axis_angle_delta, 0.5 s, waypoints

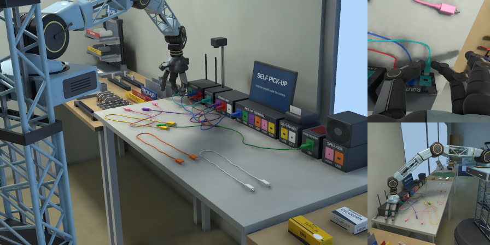R 964 128 56, 7 2 -100, 35 94 5, 10, tips 0 -19 175, 30 95 176, 0 14 177, -30 98 176. Base. Camera -932 -1194 705, 78 53 -33, 55 -83 -4

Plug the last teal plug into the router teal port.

position: 0.8 -0.3 -0.1; rotation: 0.16 -0.96 0.22 0.3; gripper: 0.0; thumb: 0.0 1.7 -0.8; index: 0.0 0.0 0.0; middle: 0.0 -2.6 -1.3; ring: 0.0 0.0 0.0
base: 0.0 0.0 0.0
